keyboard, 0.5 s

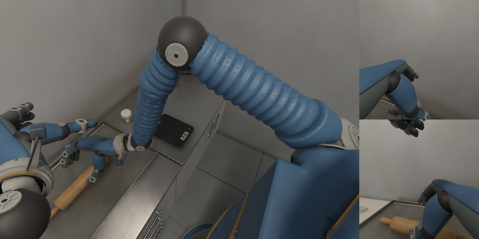R -402 714 313, -53 74 -41, -81 -32 48, 95, tips 27 15 198, 37 135 200, 7 136 200, -22 137 194. L -335 384 325, 8 49 87, 98 10 -15, 154, tips 26 17 196, 37 -167 199, 7 -168 200, -22 -169 194. Camera 828, 2 76 65, 100 -3 0

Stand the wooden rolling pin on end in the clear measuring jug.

R> a9 f41 s14 x16 thumb 0 8 0 index 0 -10 0 middle 0 -9 0 ring 0 -9 0
